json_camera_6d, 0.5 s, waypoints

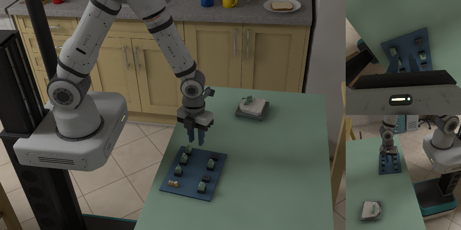R 79 83 1353, 8 79 60, 83 28 -48, 26. Base. Camera 968, -8 -80 -60
{"arm": {"position": [0.079, 0.083, 1.353], "rotation": [0.551, -0.539, 0.637, 0.830, 0.279, -0.482], "gripper": 0.026}, "base": [0.000, 0.000, 0.000]}

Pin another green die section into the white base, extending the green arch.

{"arm": {"position": [0.016, 0.143, 1.300], "rotation": [0.350, -0.580, 0.735, 0.934, 0.150, -0.326], "gripper": 0.026}, "base": [0.000, 0.000, 0.000]}
